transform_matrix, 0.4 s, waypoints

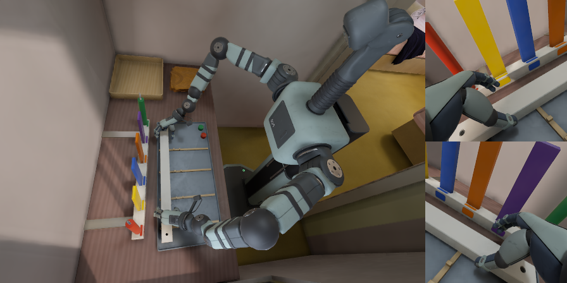R 561 -148 848, 11 47 -88, 99 3 14, 61, tips 13 3 105, 20 76 105, 5 76 106, -9 34 56. L 551 210 849, 14 -46 -87, -99 -3 -14, 60, tips 13 -3 105, 20 -76 105, 5 -76 105, -9 -34 55. Base. Camera 546 391 1727, -22 -49 -84, -98 11 19
right matrix: -0.094 0.989 0.112 0.561 0.884 0.031 0.467 -0.148 0.458 0.143 -0.877 0.848; gripper: 0.061; thumb: 0.013 0.003 0.105; index: 0.020 0.076 0.105; middle: 0.005 0.076 0.106; ring: -0.009 0.034 0.056
left matrix: -0.038 -0.989 0.143 0.551 -0.885 -0.033 -0.464 0.210 0.464 -0.145 -0.874 0.849; gripper: 0.060; thumb: 0.013 -0.003 0.105; index: 0.020 -0.076 0.105; middle: 0.005 -0.076 0.105; ring: -0.009 -0.034 0.055
base: 0.000 0.000 0.000

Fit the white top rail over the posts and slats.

right matrix: -0.091 0.990 0.107 0.564 0.881 0.030 0.473 -0.136 0.465 0.137 -0.875 0.817; ring: -0.009 0.034 0.055
left matrix: -0.038 -0.989 0.143 0.555 -0.885 -0.033 -0.465 0.197 0.464 -0.144 -0.874 0.817; gripper: 0.061
